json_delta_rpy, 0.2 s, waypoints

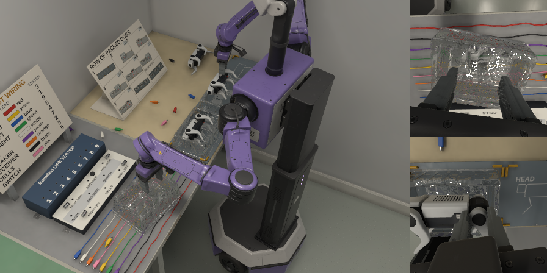R 380 -160 154, 4 -1 -100, 35 -94 2, 27. L 212 537 154, 0 -1 -100, 3 100 -1, 62. Base. Camera -474 1182 1411, 39 -55 -74, -81 -59 2

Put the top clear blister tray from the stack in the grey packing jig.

{"right": {"position": {"x": 0.8, "y": 0.5, "z": -18.1}, "rotation": {"roll": 0.7, "pitch": -0.1, "yaw": 0.0}, "grip": 0.00}, "left": {"position": {"x": -1.4, "y": 0.3, "z": -28.1}, "rotation": {"roll": 0.0, "pitch": 0.0, "yaw": 0.5}}}
